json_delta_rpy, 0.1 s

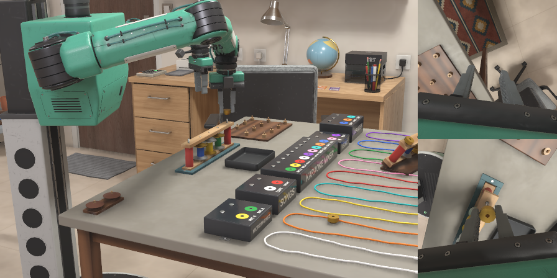R 437 214 133, 0 0 -100, 96 27 0, 25. L 315 453 151, 0 0 -100, -58 81 0, 42. Base. Camera 653 -1669 569, -14 95 -27, 99 14 -2

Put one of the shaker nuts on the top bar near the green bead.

{"right": {"position": {"x": 0.1, "y": 0.2, "z": -3.7}, "grip": 0.11}}
